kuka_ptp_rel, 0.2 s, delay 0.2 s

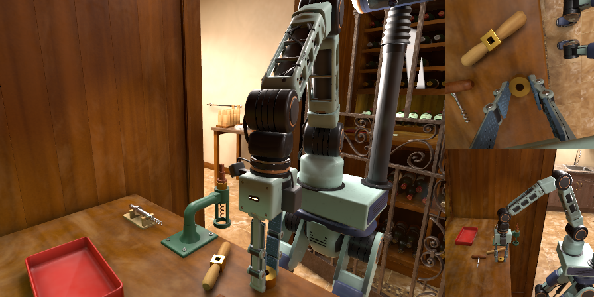R joints -15 23 0 106 0 50 -84, 484 116 23, 1 0 -100, -99 -14 -1, 38. Torso joints 340. Base. Camera 821 349 338, -69 -69 -23, -71 71 0

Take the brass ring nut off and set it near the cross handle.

PTP_REL {A1 -0.01, A2 -0.17, A3 0.01, A4 -0.07, A5 0.02, A6 0.13, A7 0.06}
GRIP(49.5)
